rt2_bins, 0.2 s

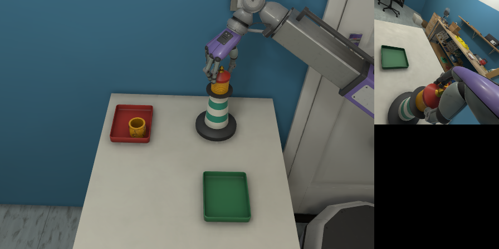R 663 -319 228, 0 0 -100, 89 45 0, 55, tips 15 11 122, 24 81 123, 6 81 123, -9 32 78, -18 32 70. Camera 950 588 970, -14 -69 -71, -98 18 2

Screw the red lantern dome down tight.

0 128 128 128 128 128 128 159 130 155 121 127 113 126 127 114 124 128 127 126 128 127 125
